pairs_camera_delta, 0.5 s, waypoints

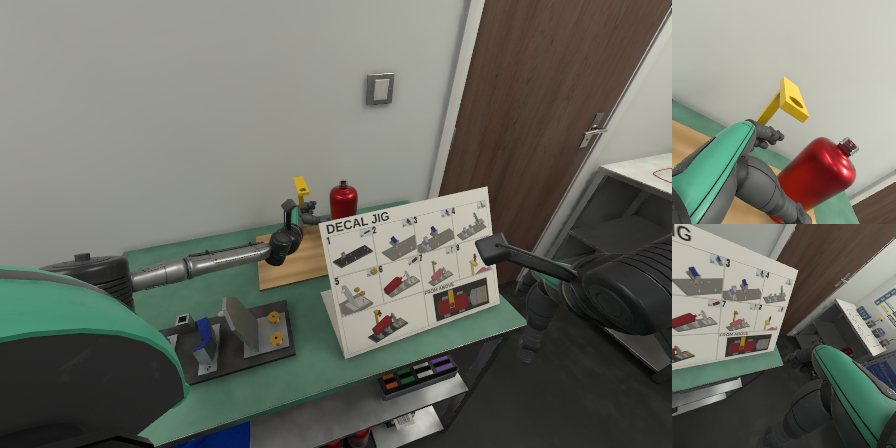R 273 138 384, 2 80 60, 50 -53 69, 96, tips 15 -12 123, 21 106 124, 4 106 125, -13 107 122, -28 104 102. L -40 -33 798, 79 -14 60, 58 48 -66, 96, tips 15 12 123, 21 -104 125, 4 -107 125, -12 -107 122, -28 -104 102. Base. Head 30 34. Camera 583, -2 -80 -60

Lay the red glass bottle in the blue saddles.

R: position x=+0 y=+0 z=+0 thumb thumb_x=+0 thumb_y=+0 thumb_z=+0 | L: position x=+60 y=-13 z=+51 rotation rx=+0.0 ry=-0.8 rz=-0.2 thumb thumb_x=+0 thumb_y=-1 thumb_z=+0 index index_x=+0 index_y=-2 index_z=-1 middle middle_x=+0 middle_y=+0 middle_z=+0 ring ring_x=+0 ring_y=+0 ring_z=+0 little little_x=+0 little_y=+0 little_z=+0 | base forward=+0 left=+0 turn_left=+0.0
